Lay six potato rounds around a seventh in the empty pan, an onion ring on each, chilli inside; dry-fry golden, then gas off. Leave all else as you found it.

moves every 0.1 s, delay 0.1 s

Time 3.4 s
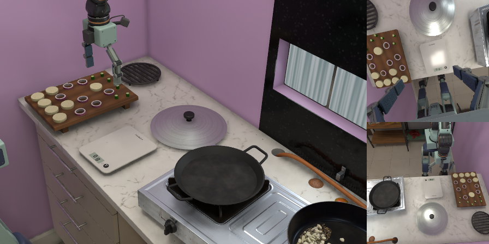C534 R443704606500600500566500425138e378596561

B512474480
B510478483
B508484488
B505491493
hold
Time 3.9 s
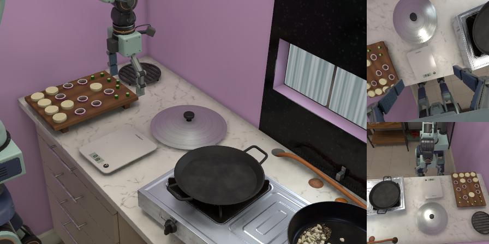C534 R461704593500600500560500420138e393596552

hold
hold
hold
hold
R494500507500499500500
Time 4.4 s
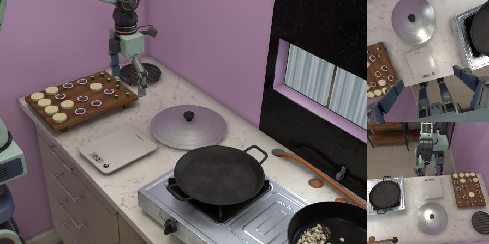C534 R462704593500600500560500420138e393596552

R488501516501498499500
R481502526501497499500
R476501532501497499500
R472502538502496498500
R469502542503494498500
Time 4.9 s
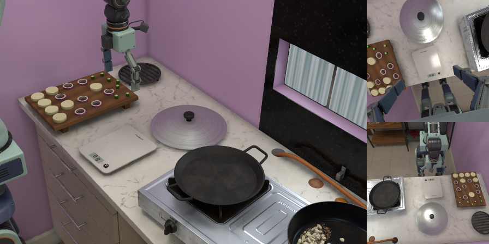C534 R454705603502600501563500422138e391596554

R468502543503493498500
R469503543503494498500
R469503543503494498500
R469502543503493498500
R469502542503493498500
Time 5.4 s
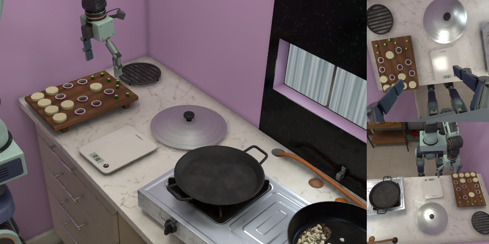C534 R437706627506600506572500430138e387596559

R468503542503493498500
R468503543503494498500
R469503542503494498500
R473502538502495499500
R477502531502496499500
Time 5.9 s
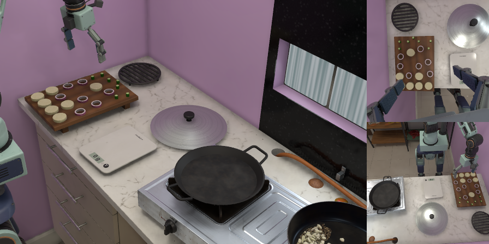C534 R420708651509599511580500440138e386599569

R483502523
R488501516502499500500
R495501507501499500500
hold
hold
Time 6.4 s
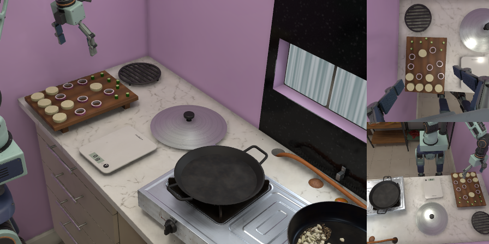C534 R411709662510599514582500443138e386602576

R500499500
hold
R500500500
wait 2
R494503495499498500460
R488507489498497501460
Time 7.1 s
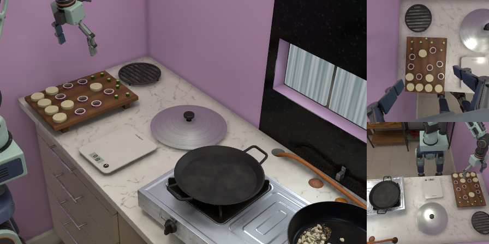C534 R412709662510599514582500443138e386602575

R484516486498494501460
R484527486497491502460
R485538487495489502460
R487544489494488502460
R489547491494487503471
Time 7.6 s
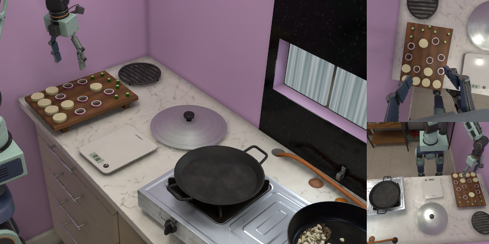C534 R404720655506599509589499455089e386602577

R492545492495487503500
R495539494496490502500
R496529497497494501500
R497520498498496501500
R499511499
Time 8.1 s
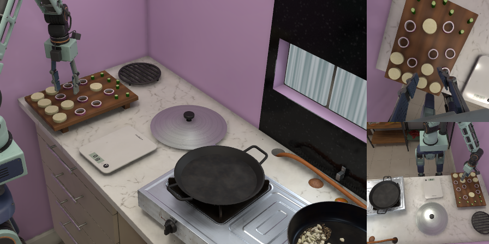C534 R399743652501600500597500474060e392612588

R500504499500499500500
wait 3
R500500500
hold
hold
R499510500
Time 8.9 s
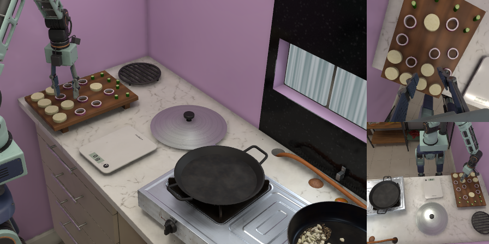C534 R399746651500600500597500476060e393613590

R499520499
R499523499
R500520500
R500515500
R500509500
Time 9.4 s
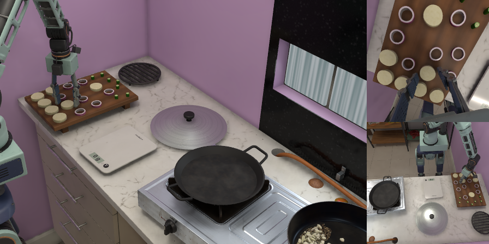C534 R399756651500600499597500476060e394618595

hold
hold
hold
R500503500
R500504500
hold
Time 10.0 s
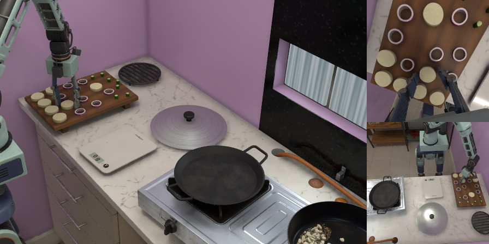C534 R399757651500600500597500476060e394619596

R500505500500500501500
hold
hold
R499500500
R499497500500500500490
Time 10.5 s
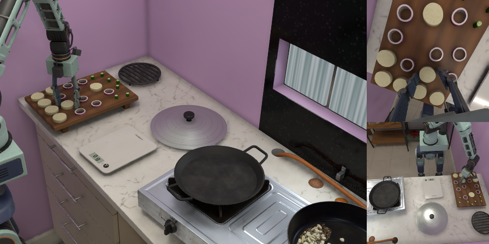C534 R399757651500600500597500476060e395619596

R500497500500500500487
R500498500
hold
hold
hold
R500491500
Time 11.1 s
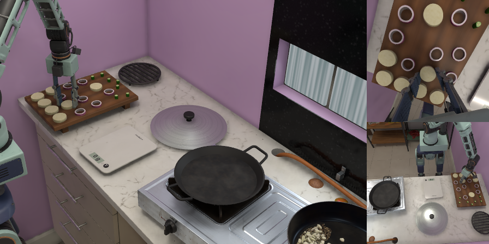C534 R399756651500600500597500476048e394618595

R500482500
R500480500
R500483500
R500490500
hold
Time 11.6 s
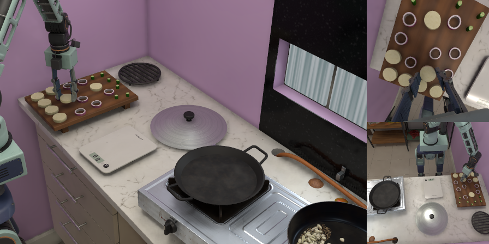C534 R399748651500600500597500476048e393614591

hold
hold
R501489499500502500500
R503476498500504500500
R509466493500505500500
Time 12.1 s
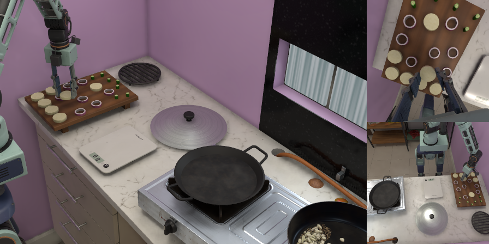C534 R399744651500600500597500474048e393613590

R516462487500507500500
R524463479500509500500
R529470472500509500500
R534477469499510500500
R538483467499511500500
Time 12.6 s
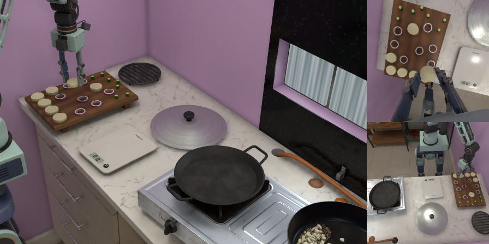C534 R411725640500600501592500460048e391603574

R539489466500511500500
R540493465500512500500
R540496465499512500500
R540499465499512500500
R540500466499512500500
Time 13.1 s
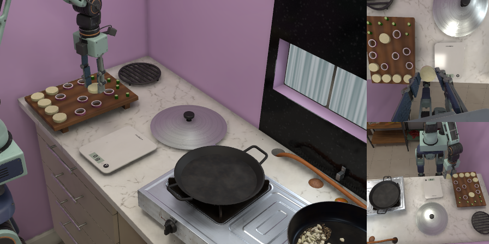C534 R433721621500600500580500440048e392598563

R539500466499512500500
R539500465500513500500
R539500465500513499500
R540500465499513499500
R540500466499513500500
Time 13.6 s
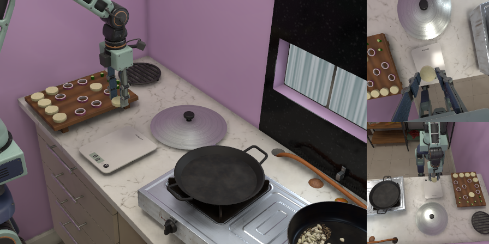C534 R454721601500600500563501423048e397599557

R540500465500513500500
R539500465500513499500
R540500465500513499500
R541500465500513500500
R541500464499513500500e523511491
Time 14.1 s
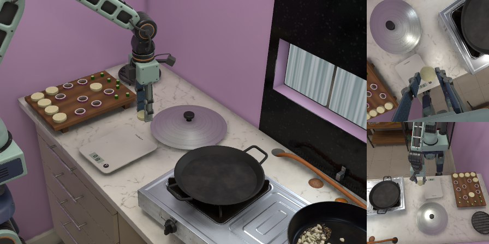C534 R476720581500600501542501409048e407602554

R539501465499512499500
R540501465500512499500
R540500465500512499500
R540500465500511500500
R539500465500510500500
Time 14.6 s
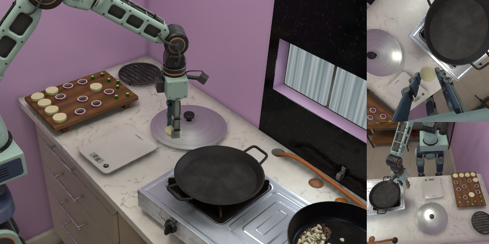C534 R498721561499600500520500402048e420610549

R540500464500510499500
R539501465500510499500
R540503465499509499500
R538506468500508499500
R531510473500505499500
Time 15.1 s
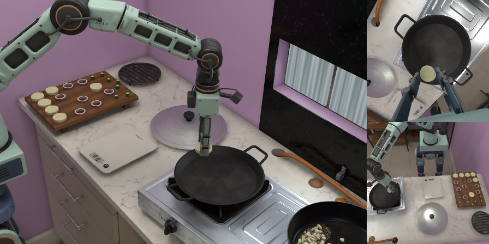C534 R520721542499600500502500400048e435623543

R522513480
R513512489
R505509497
R501505499
hold
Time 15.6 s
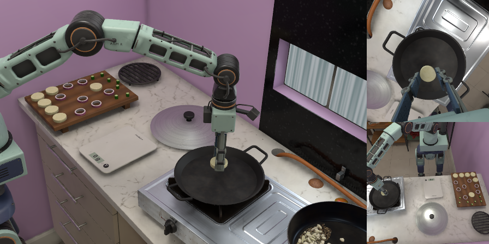C534 R529727534500600500499500400048e444635539

hold
R500499501500501500500
hold
R500500500
hold
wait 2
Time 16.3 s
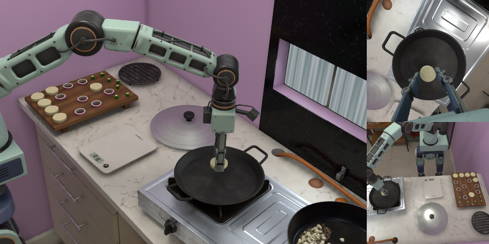C534 R529727534500600500498500400048e444635539

R501510498
R502520496
R502524497
R501521498
R501514499
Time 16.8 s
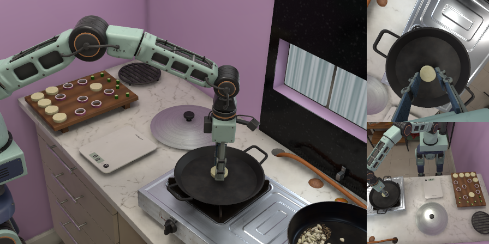C534 R529736533499600500498500400048e446638538

R500509499500500500507
hold
hold
hold
hold
hold
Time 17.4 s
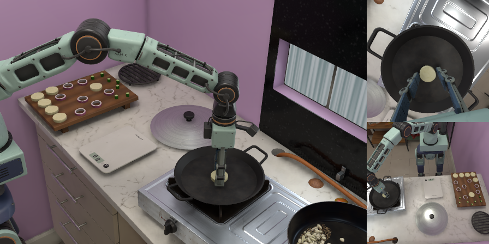C534 R529739533500600500498500400055e447640538

R500491501
R499481502
R491472506500499499500
R482469512500497499506
R472472520500494500500
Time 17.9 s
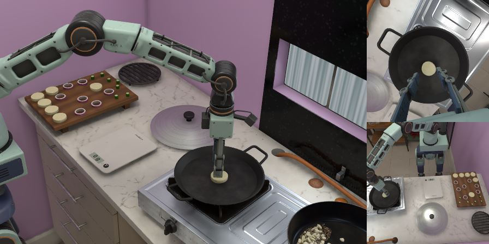C534 R527730535501600500499500400055e444635539

R464480527500491500500
R459487530501489500500
R457491530501488500500
R457496530501487500500
R457498531501487500500
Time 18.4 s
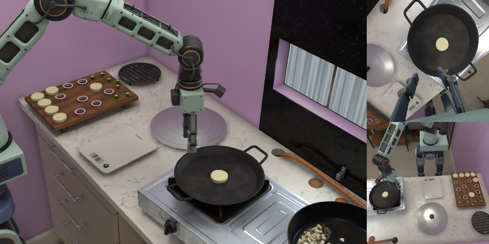C534 R506721550502600502519501402061e427614544

R457499531501487500500
R457500531501486500500
R456500531501485500500
R456500531501485500500
R457500531501484499500
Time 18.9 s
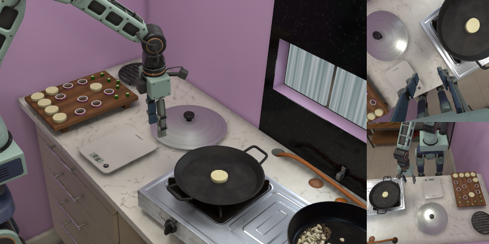C534 R482721567503600504544502410061e410603547

R457500531501484499500
R457499530501485500500
R457500530501484500500
R458500530501484500500
R457500531502484500500
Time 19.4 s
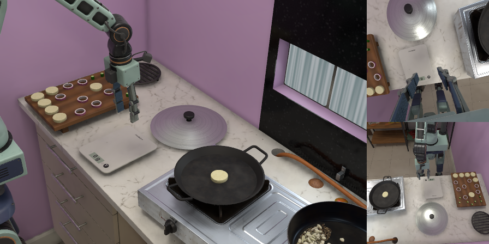C534 R458721584504600506569502428061e395596548

R457500531502484500500
R456500531501484499500
R456500531501484499500
R457501530501485500500
R458502531502486500500
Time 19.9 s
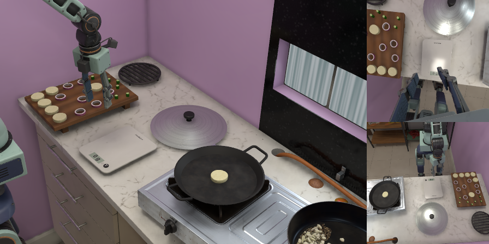C534 R434721602504599509588501452061e385593549

R458503531502486500500
R457506530501486500500
R458510530501487500500
R460516529501488500500
R462522528502488500500
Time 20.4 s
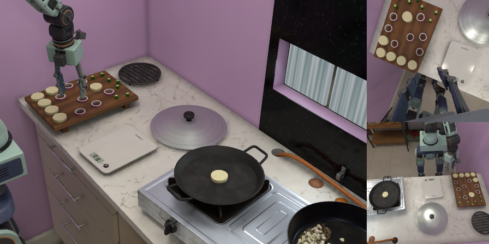C534 R411724619502599512597501477061e381593553

R466531524502489500500
R472536520501490500500
R483535513501494500500
R491530506501498500500
R496521501501499500500
